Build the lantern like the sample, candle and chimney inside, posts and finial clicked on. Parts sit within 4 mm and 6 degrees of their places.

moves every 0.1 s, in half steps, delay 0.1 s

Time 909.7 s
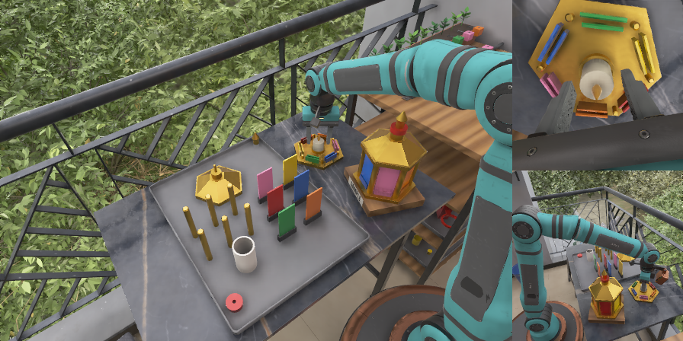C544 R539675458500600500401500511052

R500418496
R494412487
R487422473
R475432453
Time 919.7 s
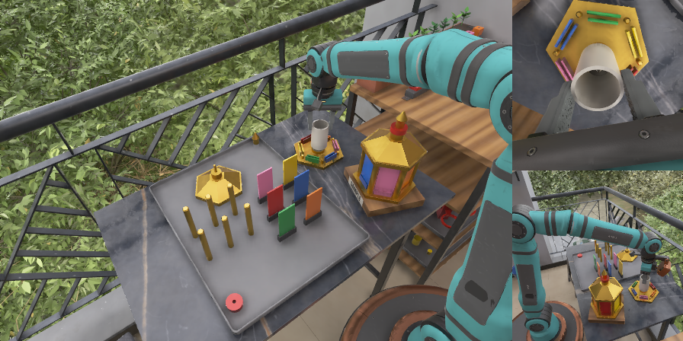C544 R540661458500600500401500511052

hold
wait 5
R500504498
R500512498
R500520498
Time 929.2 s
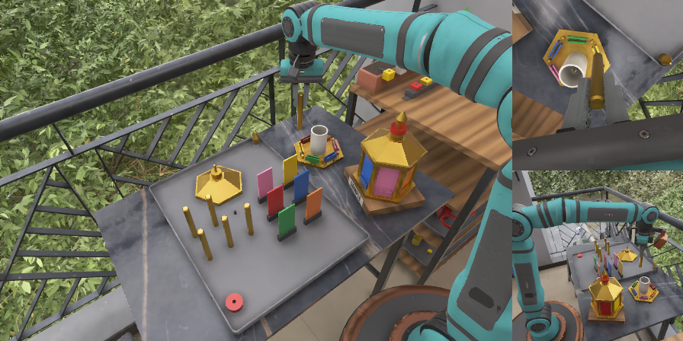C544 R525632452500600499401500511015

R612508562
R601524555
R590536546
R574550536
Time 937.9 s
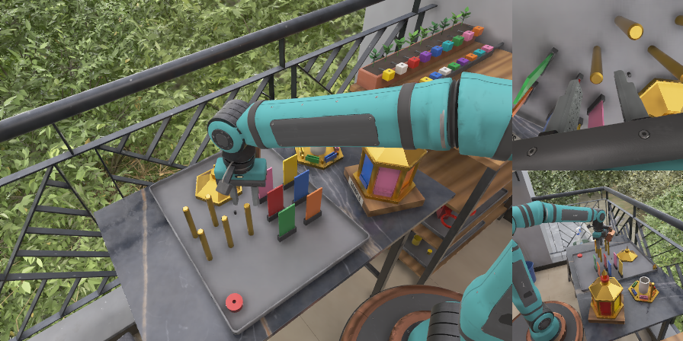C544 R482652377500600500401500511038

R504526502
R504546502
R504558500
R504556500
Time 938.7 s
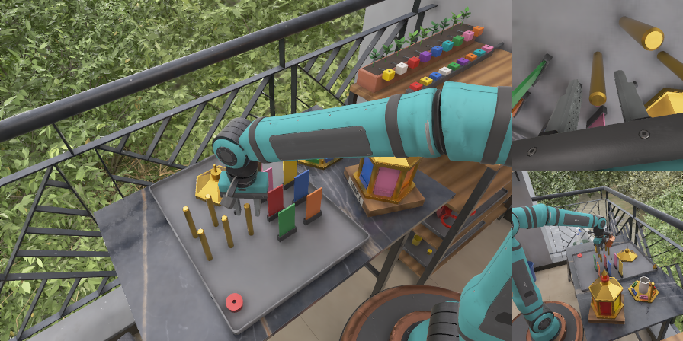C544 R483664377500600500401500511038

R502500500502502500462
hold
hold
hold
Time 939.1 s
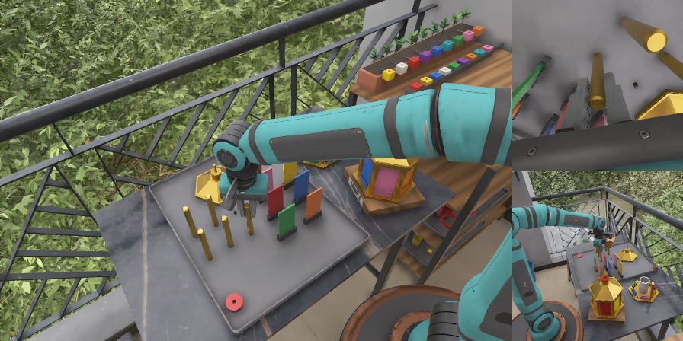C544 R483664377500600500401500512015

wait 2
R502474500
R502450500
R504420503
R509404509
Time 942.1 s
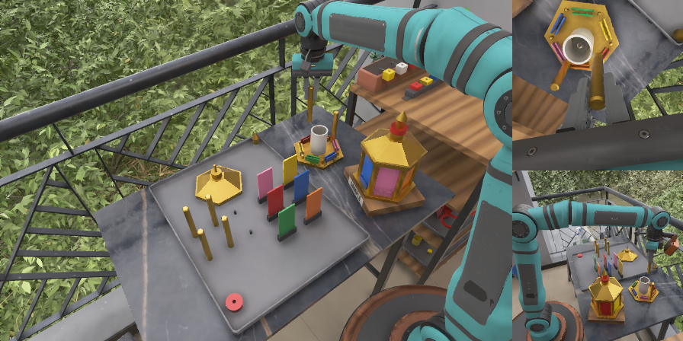C544 R533637465500600500401500512015

R533576552
R525582539
R517580526
R510570515
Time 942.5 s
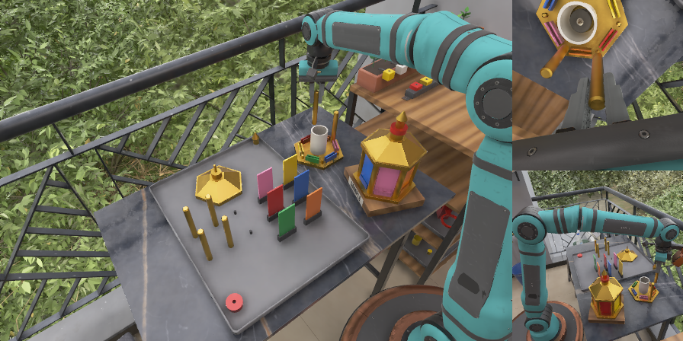C544 R538647473500600500401500512015

R505546505
hold
hold
R500500498
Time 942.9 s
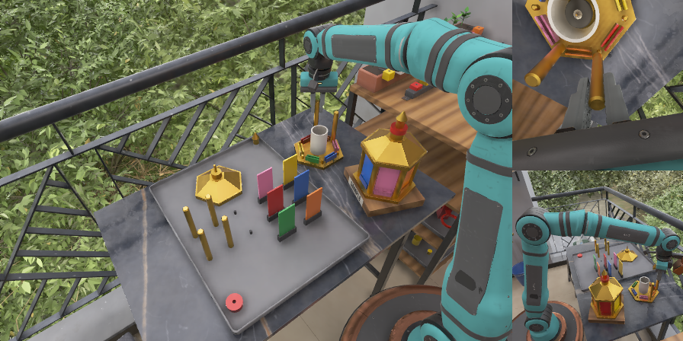C544 R539656475500600500401500512015

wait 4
R498498498
hold
hold
hold
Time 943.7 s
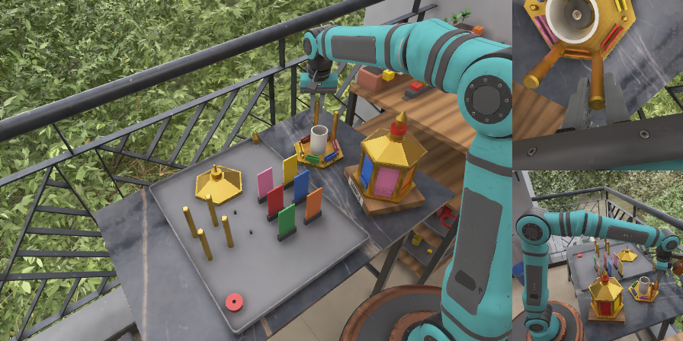C544 R539657475500600500401500512015

hold
R500500498
R500504498
R500510498
R500516498
R502526498
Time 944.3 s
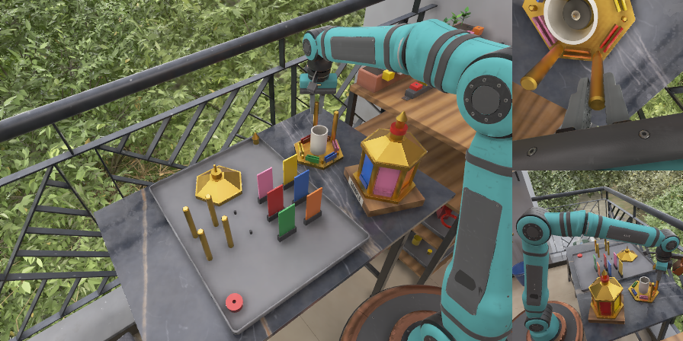C544 R539658475500600500401500512015

R502534498
R502538498
R500536498500498500500
R500526498
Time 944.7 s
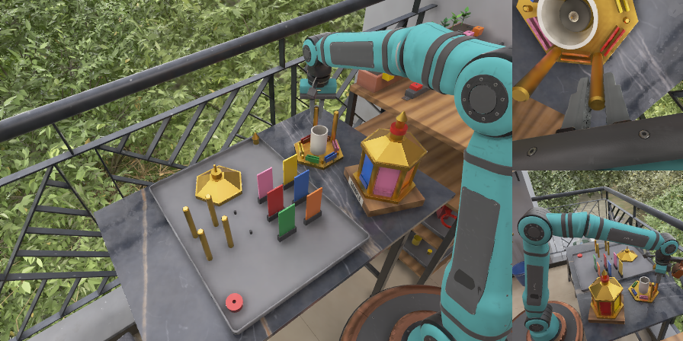C544 R539663475500600500401500512015

hold
R502526498
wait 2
R502508498
R502494498
R502490498
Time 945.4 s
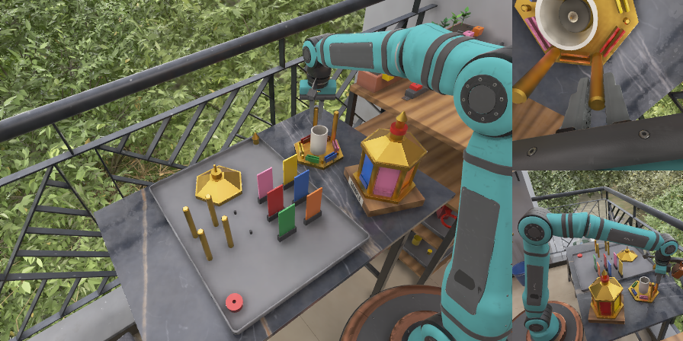C544 R538663475500600500401500511015

hold
hold
hold
R502490498500500500523
hold
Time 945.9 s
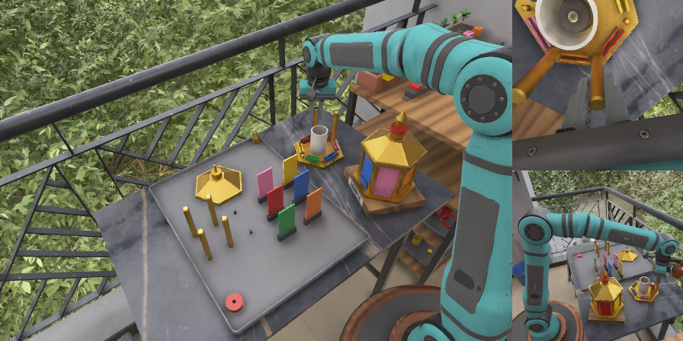C544 R538663475500600500401500511016

hold
hold
R500496500
R500476498
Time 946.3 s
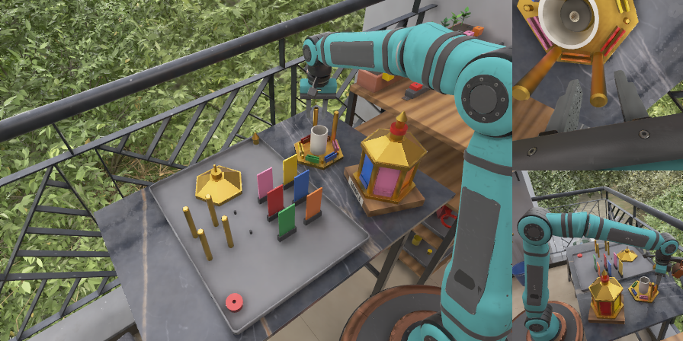C544 R539662475500600500401500511038

R500452498
R500426498
R499412494
R490416487
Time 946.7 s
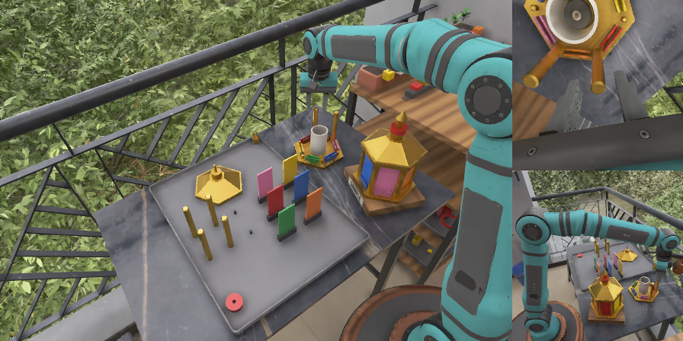C544 R539654475500600500401500511038

R481428476
R463444458
R447454440
R431462419
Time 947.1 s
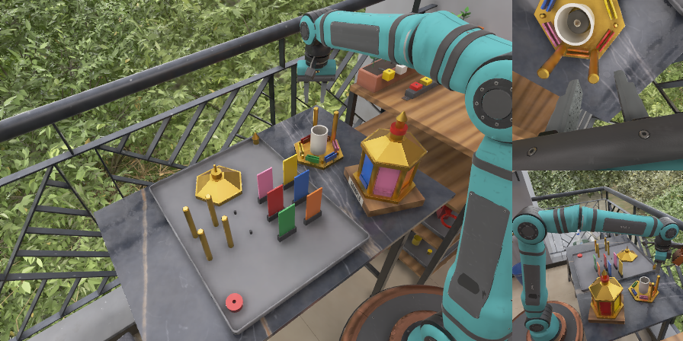C544 R534643470500600500401500511038

R417468405
R408474396
R403478390
R401484388
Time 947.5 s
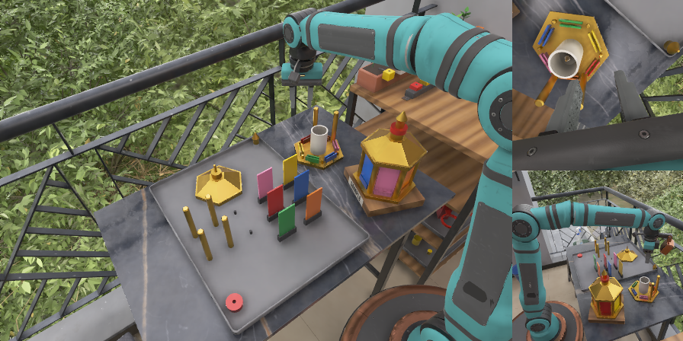C544 R520639455500600501401500511038

R401488386
R401490388
R401492388
R401492386
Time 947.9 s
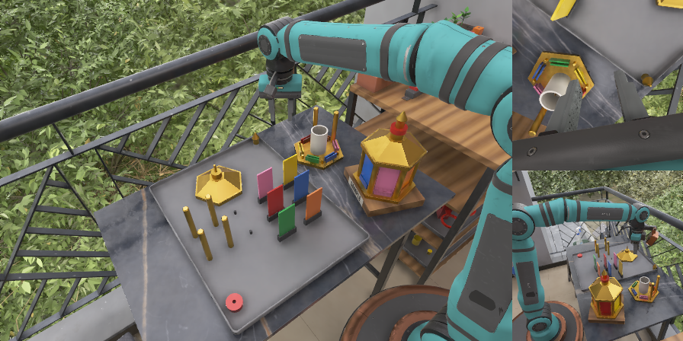C544 R504637437500600501401500511038

R401496386
R399498387
R399500387
R399502387
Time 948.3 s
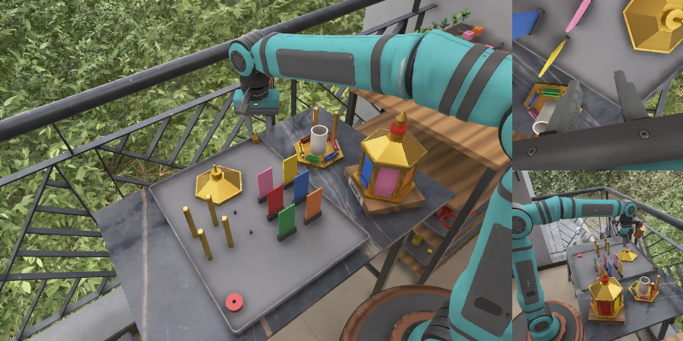C544 R490637422501600501401500511038

R401504386
R403510388
R405514392
R410522399
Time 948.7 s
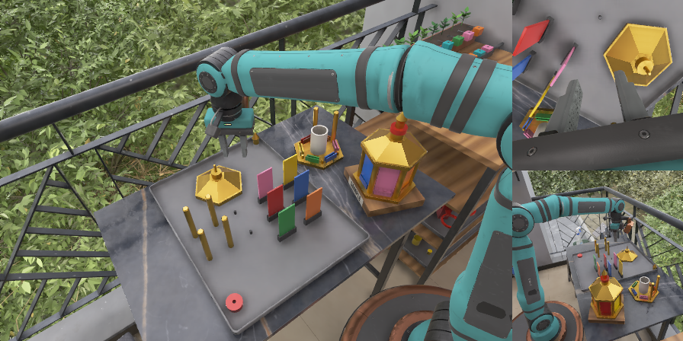C544 R475638405501600501401500511038

R417528409
R431538421
R445546436
R463550456
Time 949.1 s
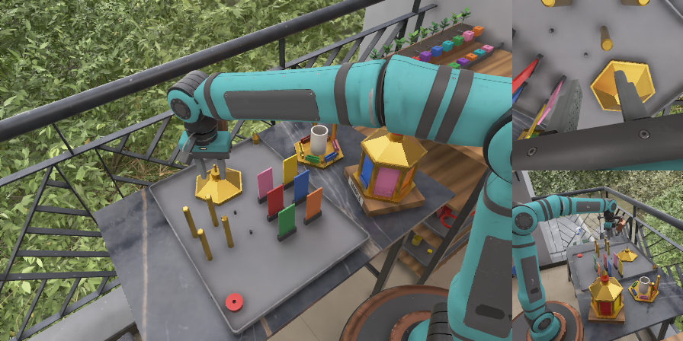C544 R461644389500600501401500511038

R477550472
R490538487
hold
hold
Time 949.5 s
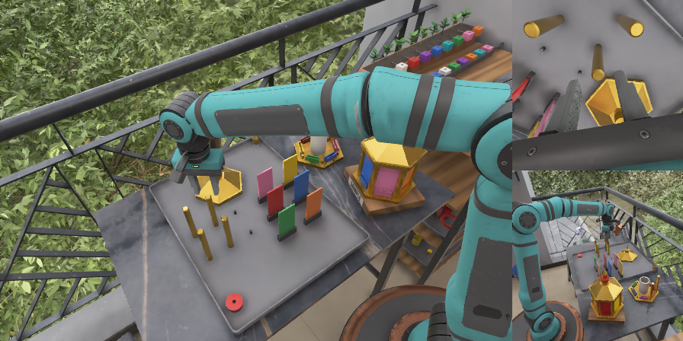C544 R457651386500600500401500511038

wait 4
R504496500
hold
hold
R504510500
R504526500
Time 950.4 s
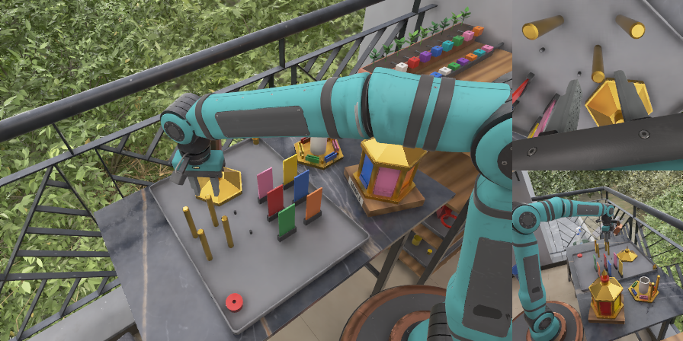C544 R458651386500600500401500511038

R502546500
R502558500
R502556500
R502548500
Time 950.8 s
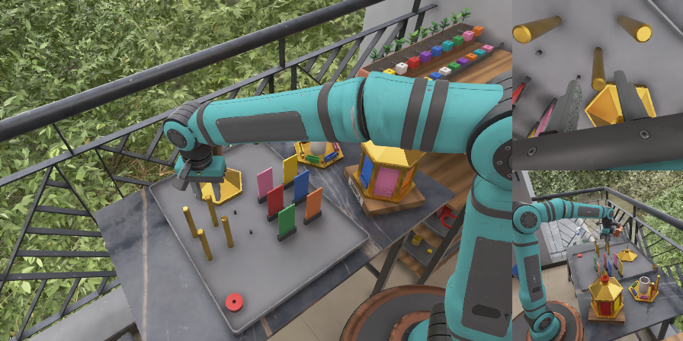C544 R458659386500600500401500511038

R502530500
hold
hold
R504498498500500500462
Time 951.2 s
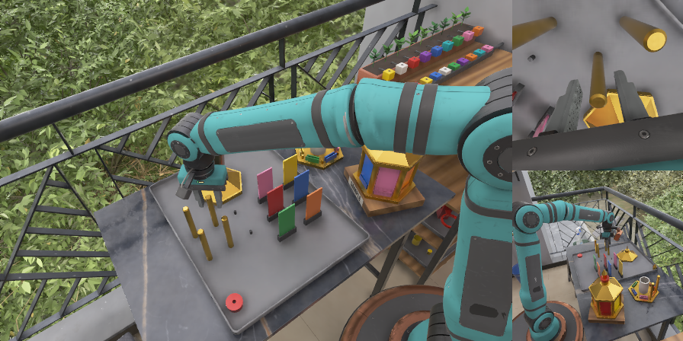C544 R458664386500600500401500511038

hold
hold
hold
hold
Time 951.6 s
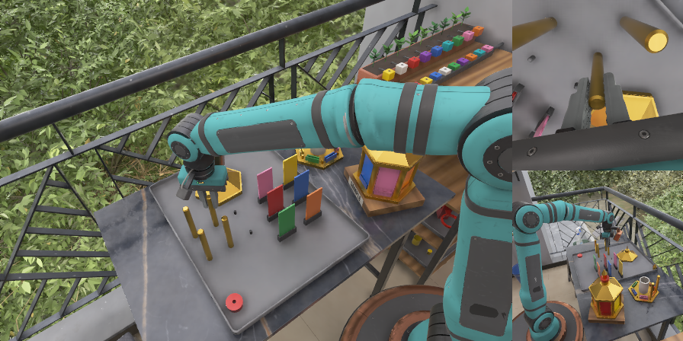C544 R458664386500600500401500511015

hold
R502474500
R502450500
R507430505
R516424514500498500500
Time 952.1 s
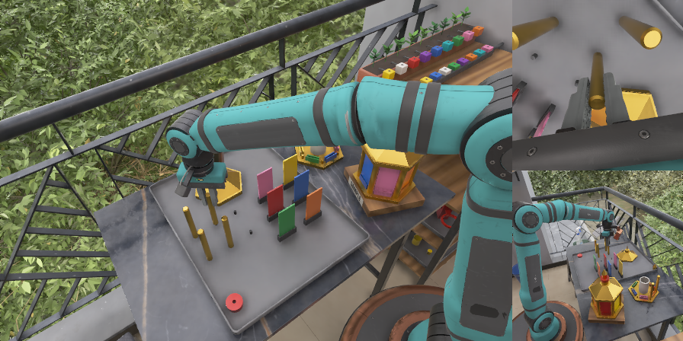C544 R458659386500600500401500511015

R530430531500496500500
R545438547500494500500
R565446568500492500500
R582452583500492500500
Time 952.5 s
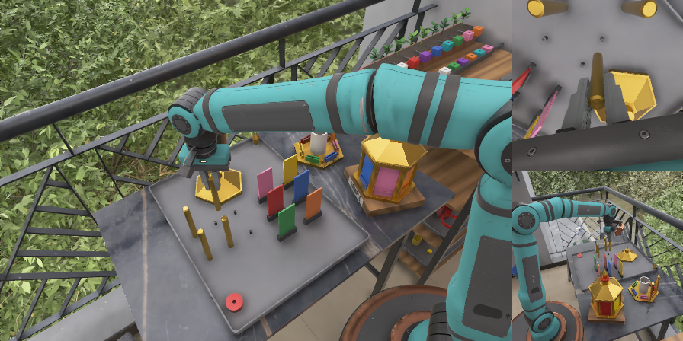C544 R464649393500600500400500508015

R596456596500490500500
R606460601500490500500
R614464601500488500500
R619470599502488500500
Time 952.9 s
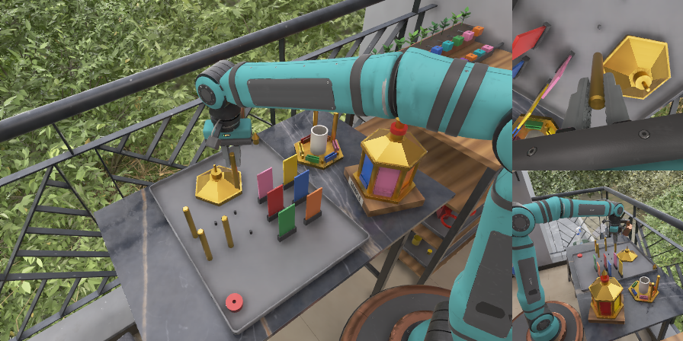C544 R477643406500600499400500504015

R623474596502488500500
R625476592502488500500
R628478588500488500500
R630480587500488498500
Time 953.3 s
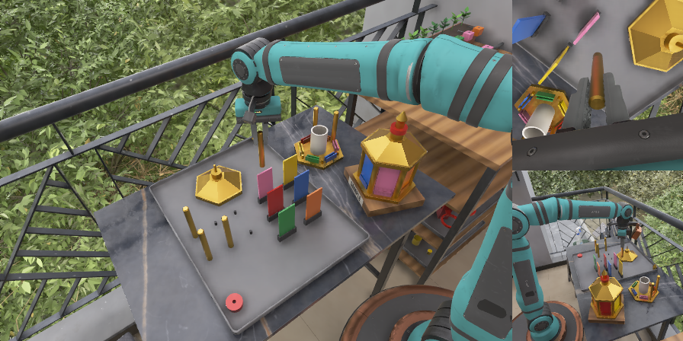C544 R498639423499600499400499496015

R635480583502488498500
R638480577502488498500
R639480572502488500500
R641480568500490500500
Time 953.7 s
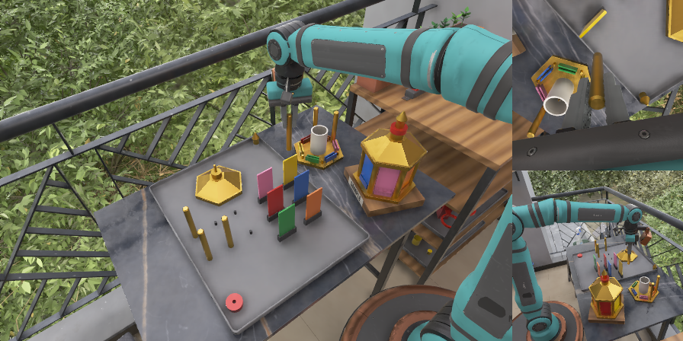C544 R516637434500600500400500491015

R640482564500490498500
R636484558500490498500
R625496550502490498500
R610510540502490498500
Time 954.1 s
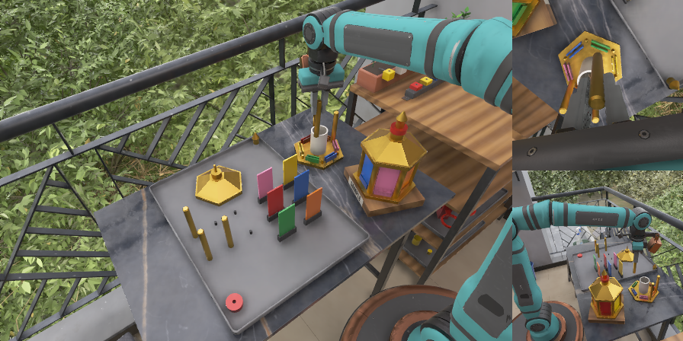C544 R539634445499600499401499485015

R590532530502492498500
R573552525500492498500
R556578516500492500500
R539596511500492500500
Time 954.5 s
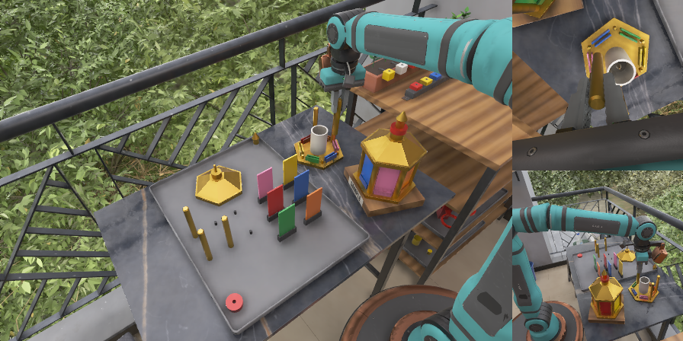C544 R551640449500600500402500481015

R525596505
R512582501500494500500
R506554499
hold
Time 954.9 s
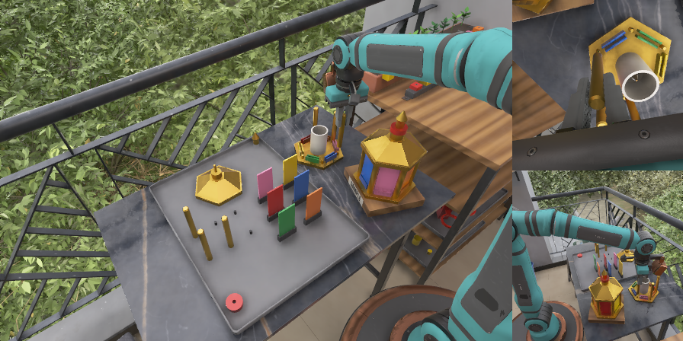C544 R555655451500600499403500477015

hold
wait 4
R499498498
hold
hold
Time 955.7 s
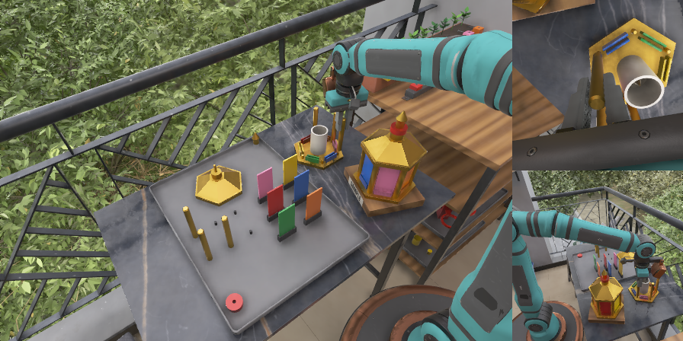C544 R555657451500600499403500477015

R499498498
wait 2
R500500498
R500506498502500499500
R500512498
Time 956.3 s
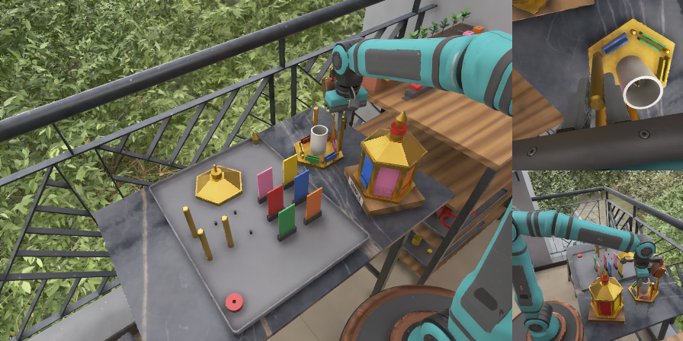C544 R555657451500600499403500477015

R499516498
R499524498
R500532500
R500538498
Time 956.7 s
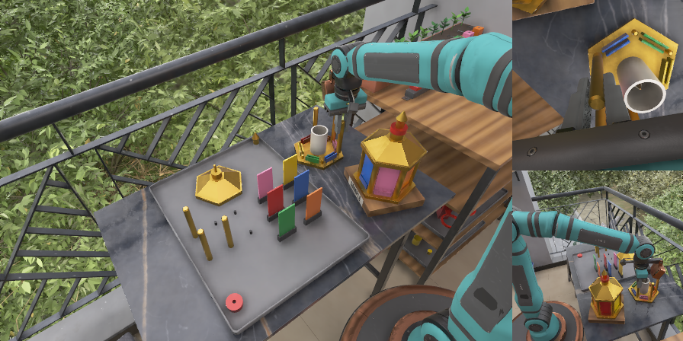C544 R555660450500600500403500477015

R500536500
R500528498
hold
hold
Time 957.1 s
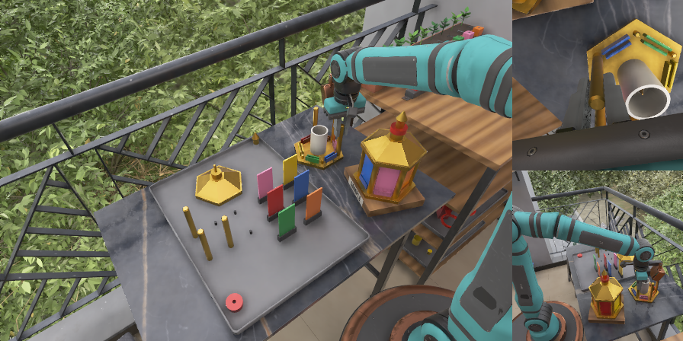C544 R555662451500600500403500476015

hold
R502510499
R502496499
R502492499
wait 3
R500492498500500500523
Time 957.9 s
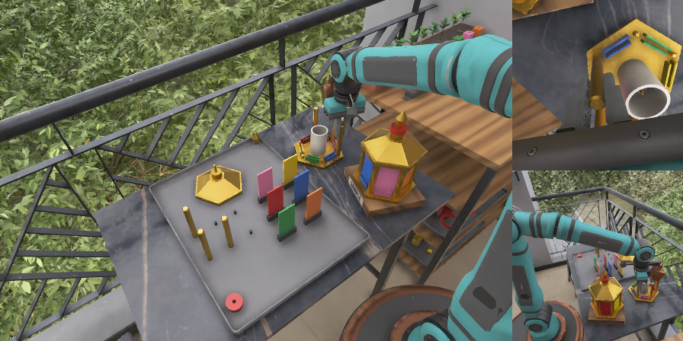C544 R555662451500600500403500477015

hold
hold
hold
R500494498
R500474498
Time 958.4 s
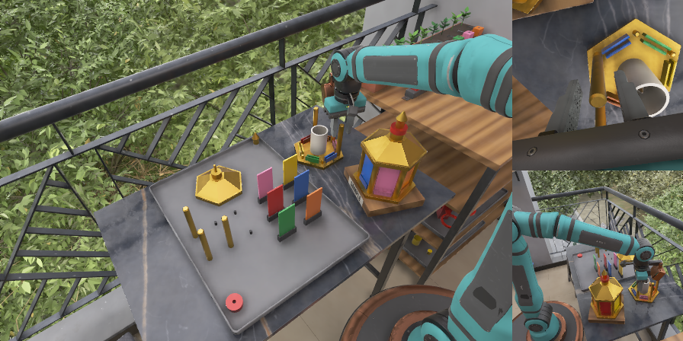C544 R555662451500600500403500477038

R500450498
R500420498
R499404496
R491408487
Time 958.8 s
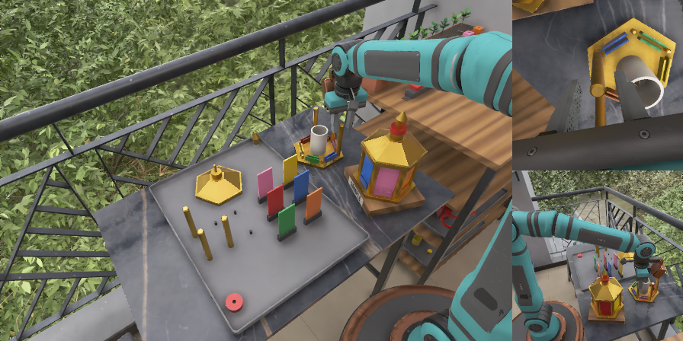C544 R555654451500600500403500477038

R479424476
R458440459
R438450440
R419460419
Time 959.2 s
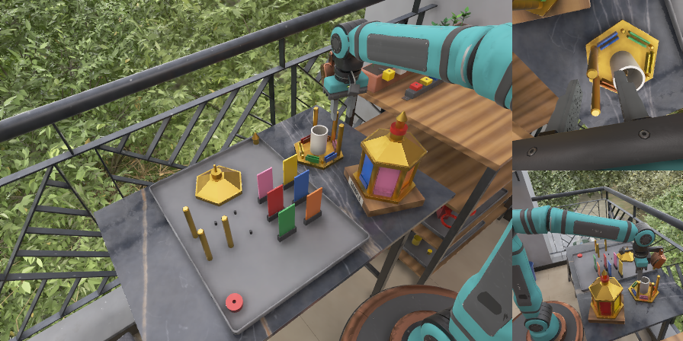C544 R552643448500600500403500477038

R404466405
R395474397
R390480393
R391486391
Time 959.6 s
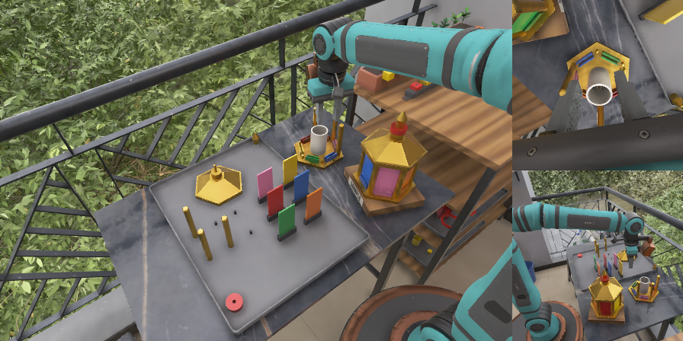C544 R538638435500600501403501477038

R389488391
R389490391
R389494391
R389496391
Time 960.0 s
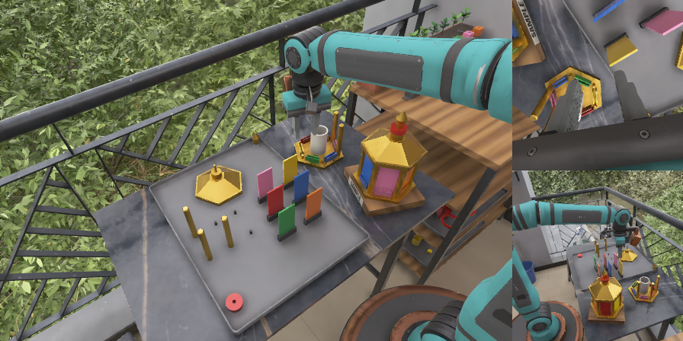C544 R521636418501600501403501476038

R389498391
R389500391
R389502391
R389506391
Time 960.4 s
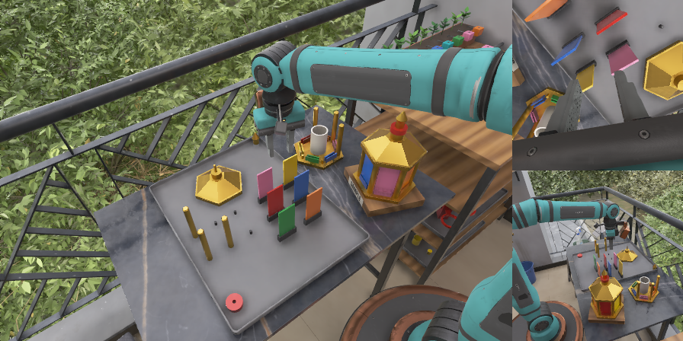C544 R501636399501600501403501477038

R391510391
R394516394
R401522400
R413528411
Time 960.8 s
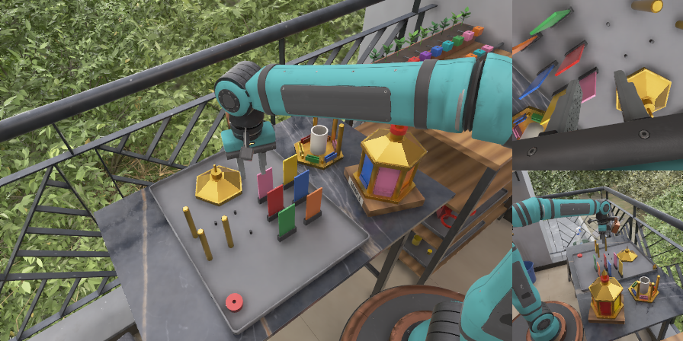C544 R484637383501600501403501476038

R424534424
R438542442
R453548456
R472554471
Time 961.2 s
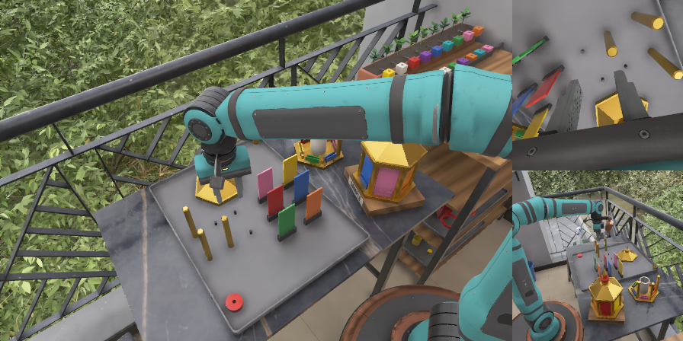C544 R472643371501600501403501477038

R486554482
R496540491
hold
hold
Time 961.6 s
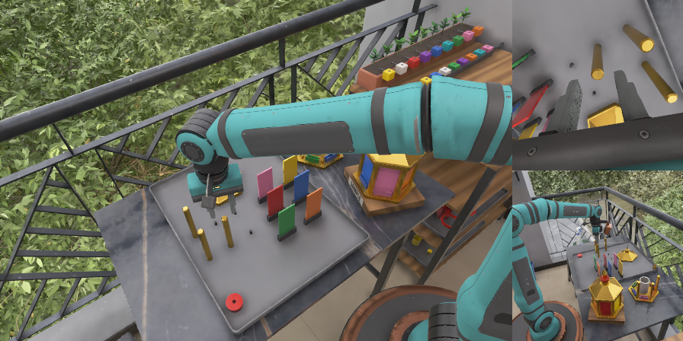C544 R469650368500600500403500477038

hold
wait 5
R504498501
hold
hold
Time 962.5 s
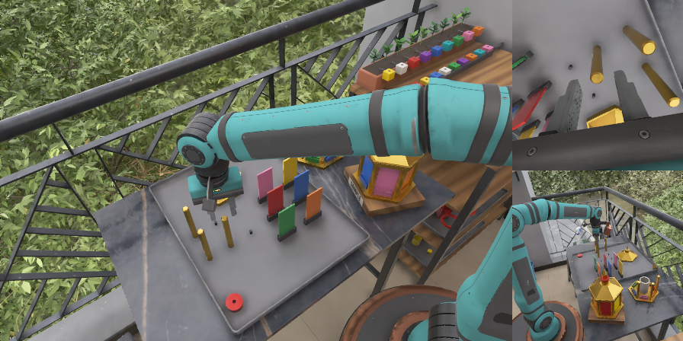C544 R469652368500600500403500477038

hold
hold
R502510499
R502524499
R502546499
